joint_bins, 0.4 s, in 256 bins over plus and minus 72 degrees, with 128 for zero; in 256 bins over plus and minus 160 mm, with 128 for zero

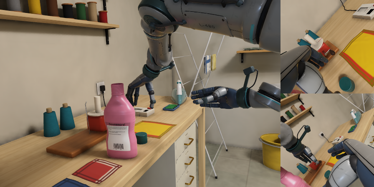R joints 57 38 91 123 -46 74 -28, 514 82 204, 49 85 -17, 87 -50 1, 93, tips 15 -10 122, 21 103 119, 4 105 123, -13 105 119, -28 102 98. L joints 110 23 49 68 -80 -63 93, 720 189 160, -1 0 -100, -90 -43 1, 74, tips 15 -3 122, 21 -92 122, 4 -92 123, -12 -92 120, -27 -92 103. Torso joints 790. Camera -103 566 369, 90 -40 -18, -42 -91 -6

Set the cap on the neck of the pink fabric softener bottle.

128 128 128 128 128 128 128 255 128 128 128 128 128 128 128 128 128 128 128 128 128 128 128 120 126 123 124 122 139 128 203 128 128 128 128 128 128 128 128 128 128 128 128 128 128 128 128
